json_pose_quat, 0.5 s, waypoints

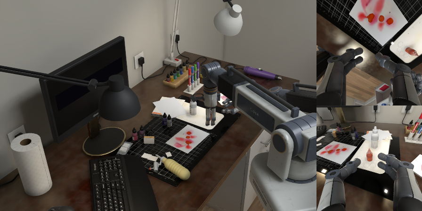R 684 185 87, 39 83 -39, 91 -42 1, 39, tips 0 -29 146, 12 28 147, -12 28 147. L 541 309 132, 0 0 -100, 99 -17 0, 28, tips 0 23 145, 12 -22 146, -12 -22 146. Camera -788 723 1113, 83 -12 -54, -17 -98 -4
{"right": {"position": [0.684, 0.185, 0.087], "rotation": [0.292, -0.702, -0.450, -0.468], "gripper": 0.039, "thumb": [0.000, -0.029, 0.146], "index": [0.012, 0.028, 0.147], "middle": [-0.012, 0.028, 0.147]}, "left": {"position": [0.541, 0.309, 0.132], "rotation": [0.001, 0.765, 0.644, 0.001], "gripper": 0.028, "thumb": [0.000, 0.023, 0.145], "index": [0.012, -0.022, 0.146], "middle": [-0.012, -0.022, 0.146]}}

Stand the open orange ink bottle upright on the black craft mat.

{"right": {"position": [0.681, 0.178, 0.098], "rotation": [0.293, -0.702, -0.450, -0.467], "thumb": [0.000, -0.028, 0.146], "index": [0.012, 0.028, 0.146], "middle": [-0.012, 0.027, 0.146]}}
